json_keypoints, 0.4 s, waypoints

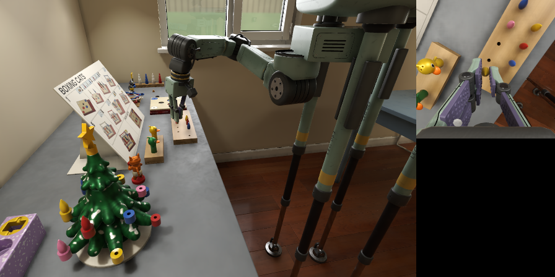R 613 -32 99, 15 -15 -98, -70 -72 0, 11. Base. Camera 432 728 422, 7 -87 -48, -100 -9 1
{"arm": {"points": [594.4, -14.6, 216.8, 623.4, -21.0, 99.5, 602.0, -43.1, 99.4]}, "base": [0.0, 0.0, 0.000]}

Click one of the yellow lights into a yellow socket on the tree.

{"arm": {"points": [580.9, 108.8, 293.8, 605.5, 97.5, 176.4, 591.4, 83.4, 176.5]}, "base": [0.0, 0.1, 0.000]}
